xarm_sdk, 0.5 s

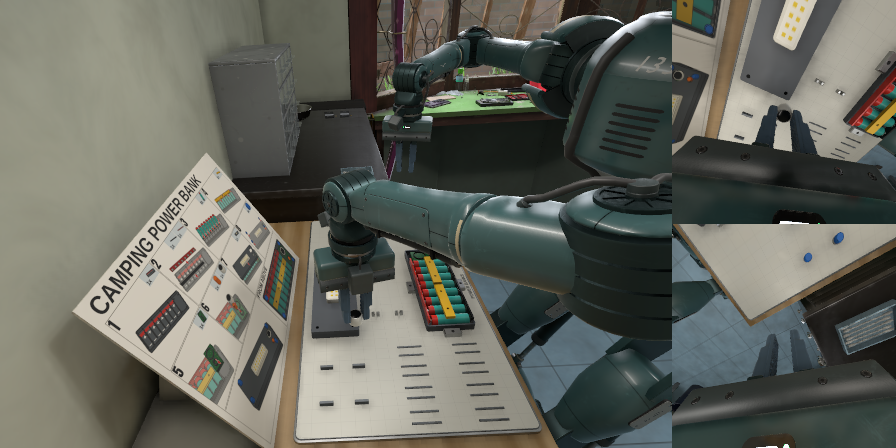R 352 -312 138, 0 0 -100, 96 -28 0, 18. L 510 111 72, 0 0 -100, -98 -19 0, 20. Base. Camera 530 539 499, 0 -86 -52, -100 3 -5
right.set_servo_cartesian([352.1, -312.4, 137.6, 179.8, 0.0, 73.6])
right.set_gripper_position(143)
left.set_servo_cartesian([509.6, 110.7, 72.3, -180.0, -0.2, -78.8])
left.set_gripper_position(154)
base.move(0.0, 0.0, 0.0)

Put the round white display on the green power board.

right.set_servo_cartesian([352.2, -312.1, 137.5, 179.8, 0.0, 73.6])
left.set_servo_cartesian([420.8, -9.6, 71.6, -180.0, -0.3, -59.7])
left.set_gripper_position(0)
